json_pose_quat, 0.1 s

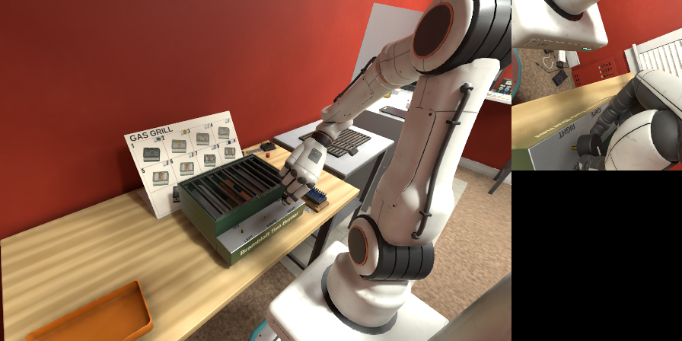R 372 -96 910, 37 22 -90, -49 87 1, 13, tips 21 43 177, 22 92 178, 9 64 89, -14 61 80, -31 60 73. Base. Camera 37 399 1401, 58 -58 -57, -67 -74 7
{"arm": {"position": [0.372, -0.096, 0.910], "rotation": [0.211, -0.249, 0.943, 0.061], "gripper": 0.013, "thumb": [0.021, 0.043, 0.177], "index": [0.022, 0.092, 0.178], "middle": [0.009, 0.064, 0.089], "ring": [-0.014, 0.061, 0.080], "little": [-0.031, 0.060, 0.073]}, "base": [0.000, 0.000, 0.000]}

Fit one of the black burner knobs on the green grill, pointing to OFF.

{"arm": {"position": [0.374, -0.097, 0.905], "rotation": [0.207, -0.248, 0.944, 0.064], "gripper": 0.000, "thumb": [0.023, 0.062, 0.172], "index": [0.025, 0.074, 0.173], "ring": [-0.015, 0.062, 0.079], "little": [-0.030, 0.059, 0.073]}}
